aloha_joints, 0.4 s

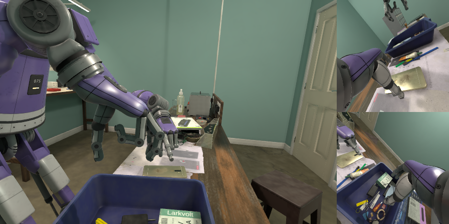R joints 47 62 -23 118 58 -68 17, 481 -265 192, 0 0 -100, 94 34 0, 72, tips 15 3 125, 24 91 126, 7 90 125, -10 40 66. L joints 49 28 -40 91 66 -46 -36, 509 18 61, 15 -27 -95, -45 84 -31, 71, tips 15 11 123, 15 -105 124, 6 -44 74, -10 -41 66. Torso joints 454. Base. Camera 598 -549 329, -15 97 -20, 99 16 5
[0.859, 0.484, -0.706, 1.596, 1.159, -0.806, -0.637, 0.74, 0.015, 0.011, 0.123, 0.015, -0.105, 0.124, 0.006, -0.044, 0.074, -0.010, -0.041, 0.066, 0.819, 1.081, -0.410, 2.061, 1.004, -1.194, 0.304, 0.75, 0.015, 0.003, 0.125, 0.024, 0.091, 0.126, 0.007, 0.090, 0.125, -0.010, 0.040, 0.066, 0.454, 0.000, 0.000, 0.000]

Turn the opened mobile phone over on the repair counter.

[0.933, 0.469, -0.763, 1.573, 1.152, -0.921, -0.643, 0.65, 0.015, 0.007, 0.124, 0.015, -0.100, 0.125, 0.006, -0.044, 0.074, -0.010, -0.040, 0.067, 0.819, 1.081, -0.410, 2.060, 1.004, -1.193, 0.303, 0.75, 0.015, 0.003, 0.125, 0.024, 0.090, 0.126, 0.007, 0.090, 0.125, -0.010, 0.040, 0.066, 0.454, 0.000, 0.000, 0.000]
